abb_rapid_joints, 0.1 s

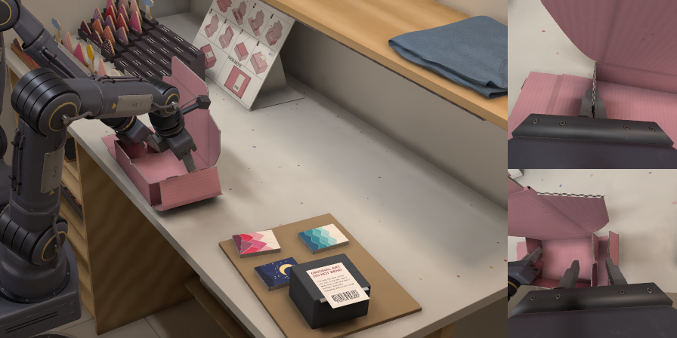R joints -26 6 -10 111 -13 43 22, 443 -125 122, 38 25 -89, 3 -97 -26, 49. L joints -50 27 -33 124 -92 18 105, 487 117 24, 66 3 -75, 3 -100 -1, 2. Torso joints 357. Base. Camera -262 -1525 1043, 46 72 -52, 85 -53 2
T_ROB_R: MoveAbsJ [-26.3,6.0,-9.5,111.2,-13.5,43.5,22.2], vmax, fine, tool0;
T_ROB_R: g_MoveTo 49.3;
T_ROB_L: MoveAbsJ [-50.0,26.8,-33.0,124.2,-91.7,17.8,104.6], vmax, fine, tool0;
T_ROB_L: g_MoveTo 2.4;
Set_torso [356.6];
Set_base [0.0,0.0,0.0];

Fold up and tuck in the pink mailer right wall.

T_ROB_R: MoveAbsJ [-16.9,6.7,-11.2,106.3,6.6,52.4,2.0], vmax, fine, tool0;
T_ROB_R: g_MoveTo 89.3;
T_ROB_L: MoveAbsJ [-50.0,27.4,-33.1,123.9,-91.9,18.3,105.0], vmax, fine, tool0;
T_ROB_L: g_MoveTo 3.1;
